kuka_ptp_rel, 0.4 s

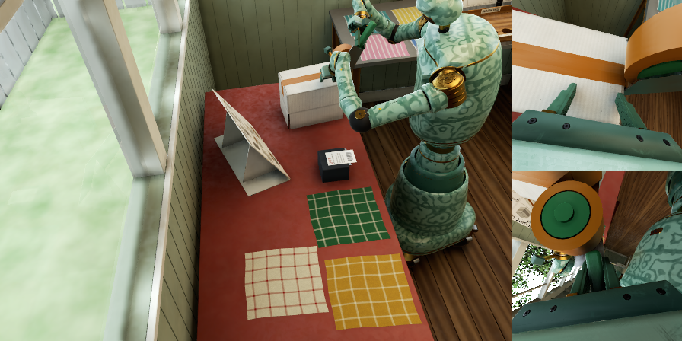R joints 39 48 -1 126 149 -104 143, 378 -176 319, 0 89 -45, -79 -27 -55, 22. L joints 80 17 -68 100 94 -81 29, 501 -84 214, 21 -61 -76, -95 -32 0, 72. Torso joints 296. Base. Camera 427 1648 1353, 19 -69 -70, -98 -16 -11

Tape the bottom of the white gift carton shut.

R: PTP_REL {A1 -2.81, A2 1.43, A3 3.54, A4 2.51, A5 1.92, A6 0.12, A7 0.66}
R: GRIP(11.7)
L: PTP_REL {A1 0.21, A2 0.03, A3 0.09, A4 -0.03, A5 0.46, A6 -0.17, A7 -0.05}
